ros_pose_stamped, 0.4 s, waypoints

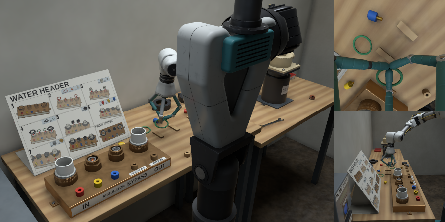R 521 -256 56, 6 5 -100, -98 -18 -7, 2, tips 0 -6 166, 7 3 167, -8 4 167. Base. Camera -439 560 787, 67 -58 -47, -65 -76 1
pose: {position: {x: 0.5212, y: -0.2558, z: 0.0559}, orientation: {x: -0.769, y: 0.638, z: -0.008, w: 0.040}}
gripper: {position: 0.0024}
thumb: {thumb_x: 0.0000, thumb_y: -0.0063, thumb_z: 0.1661}
index: {index_x: 0.0067, index_y: 0.0031, index_z: 0.1671}
middle: {middle_x: -0.0080, middle_y: 0.0043, middle_z: 0.1667}
base: {forward: 0.0000, left: 0.0000, turn_left: 0.000}

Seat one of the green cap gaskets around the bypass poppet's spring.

pose: {position: {x: 0.5084, y: -0.1787, z: 0.1159}, orientation: {x: -0.819, y: 0.573, z: 0.011, w: 0.029}}
gripper: {position: 0.0000}
thumb: {thumb_x: 0.0000, thumb_y: -0.0047, thumb_z: 0.1656}
index: {index_x: 0.0025, index_y: 0.0011, index_z: 0.1640}
middle: {middle_x: -0.0032, middle_y: 0.0018, middle_z: 0.1645}
base: {forward: 0.0000, left: -0.0001, turn_left: 0.000}
